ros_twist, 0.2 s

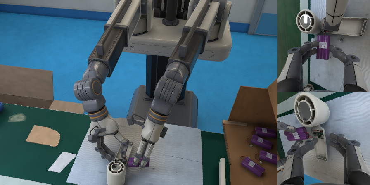R 712 -102 786, 29 37 -89, -2 -92 -39, 31, tips 0 -25 146, 12 23 147, -12 23 147. L 727 -19 809, 41 -26 -87, -91 -2 -42, 28, tips 0 22 145, 12 -21 146, -12 -25 146. Camera 1151 61 1503, -72 -14 -68, -18 98 -1

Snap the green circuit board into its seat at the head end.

right_twist: {linear: {x: 0.000, y: 0.000, z: 0.000}, angular: {x: 0.00, y: 0.00, z: 0.00}}
right_gripper: {position: 0.015}
right_thumb: {thumb_x: 0.000, thumb_y: 0.005, thumb_z: -0.003}
right_index: {index_x: 0.000, index_y: 0.000, index_z: 0.000}
right_middle: {middle_x: 0.000, middle_y: 0.000, middle_z: 0.000}
left_twist: {linear: {x: 0.000, y: 0.000, z: 0.000}, angular: {x: 0.00, y: 0.00, z: 0.00}}
left_gripper: {position: 0.013}
left_thumb: {thumb_x: 0.000, thumb_y: 0.000, thumb_z: 0.000}
left_index: {index_x: 0.000, index_y: 0.000, index_z: 0.000}
left_middle: {middle_x: 0.000, middle_y: 0.000, middle_z: 0.000}
